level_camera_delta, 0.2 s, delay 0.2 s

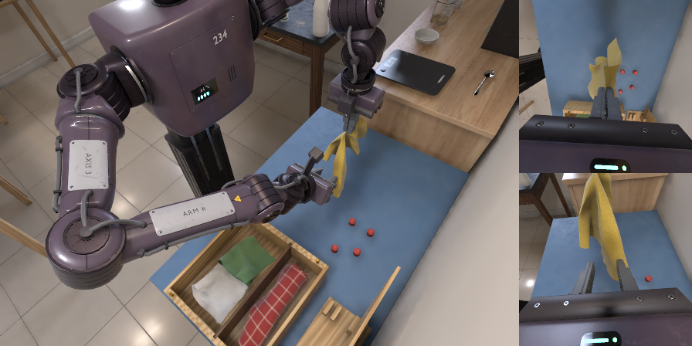R 101 673 469, 52 60 60, 76 -1 -65, 35. L 159 568 538, 0 100 0, 76 0 -65, 2. Base. Camera 901, -8 80 59, 99 10 0

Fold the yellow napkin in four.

R475492475504500499507 L500500501500505500498 B500500500
